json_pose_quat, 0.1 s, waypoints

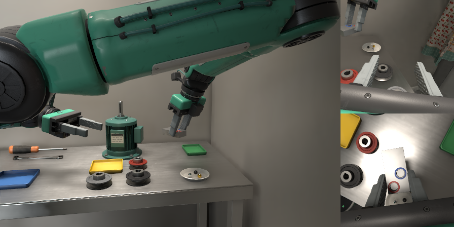R 492 -551 127, 32 25 -92, 60 -80 0, 36. L 448 -296 152, -45 -88 -17, -89 45 -2, 62. Camera -313 -396 327, 97 -16 -18, -16 -99 0
{"right": {"position": [0.492, -0.551, 0.127], "rotation": [0.067, -0.928, -0.310, -0.195], "gripper": 0.036}, "left": {"position": [0.448, -0.296, 0.152], "rotation": [0.545, 0.396, -0.656, 0.341], "gripper": 0.062}}

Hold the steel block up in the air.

{"right": {"position": [0.487, -0.541, 0.131], "rotation": [0.078, -0.913, -0.353, -0.191], "gripper": 0.026}, "left": {"position": [0.456, -0.303, 0.146], "rotation": [0.546, 0.389, -0.662, 0.334]}}
